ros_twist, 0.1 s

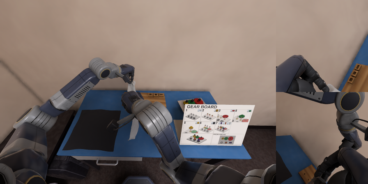R 400 49 1218, 28 14 -95, 86 40 31, 0, tips 18 40 122, 24 56 125, 7 54 124, -10 43 56, -22 42 51. L 602 40 1217, 24 -18 -95, -78 55 -30, 0, tips 14 -30 124, 18 -43 123, 6 -45 63, -10 -43 56, -22 -42 51. Base. Head 0 46. Camera 115 1 1617, 70 0 -72, 0 -100 0

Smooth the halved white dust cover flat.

right_twist: {linear: {x: 0.010, y: 0.086, z: -0.008}, angular: {x: 0.00, y: -0.01, z: -0.13}}
right_gripper: {position: 0.000}
right_thumb: {thumb_x: 0.000, thumb_y: 0.000, thumb_z: 0.000}
right_index: {index_x: 0.000, index_y: 0.000, index_z: 0.000}
right_middle: {middle_x: 0.000, middle_y: 0.000, middle_z: 0.000}
right_ring: {ring_x: 0.000, ring_y: 0.000, ring_z: 0.000}
right_little: {little_x: 0.000, little_y: 0.000, little_z: 0.000}
left_twist: {linear: {x: 0.039, y: 0.089, z: -0.007}, angular: {x: -0.01, y: 0.02, z: 0.12}}
left_gripper: {position: 0.000}
left_thumb: {thumb_x: 0.000, thumb_y: 0.000, thumb_z: 0.000}
left_index: {index_x: 0.000, index_y: 0.000, index_z: 0.000}
left_middle: {middle_x: 0.000, middle_y: 0.000, middle_z: 0.000}
left_ring: {ring_x: 0.000, ring_y: 0.000, ring_z: 0.000}
left_little: {little_x: 0.000, little_y: 0.000, little_z: 0.000}
cmd_vel: {linear: {x: 0.000, y: 0.000}, angular: {z: 0.00}}
head: {pan: 0.00, tilt: 0.00}
